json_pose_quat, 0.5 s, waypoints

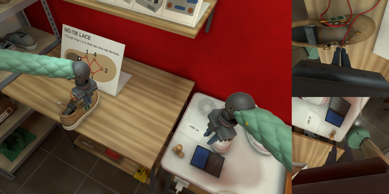R 570 -431 196, -11 24 -97, -90 -44 0, 24. L 686 155 94, -6 3 -100, 87 -49 -7, 6. Base. Camera 151 -287 928, 60 16 -79, 24 -97 -1
{"right": {"position": [0.570, -0.431, 0.196], "rotation": [0.071, -0.842, 0.523, 0.111], "gripper": 0.024}, "left": {"position": [0.686, 0.155, 0.094], "rotation": [0.030, -0.862, -0.506, 0.017], "gripper": 0.006}, "base": [0.000, 0.000, 0.000]}

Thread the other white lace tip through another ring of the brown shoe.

{"left": {"position": [0.655, 0.090, 0.088], "rotation": [0.027, -0.862, -0.507, 0.018]}}
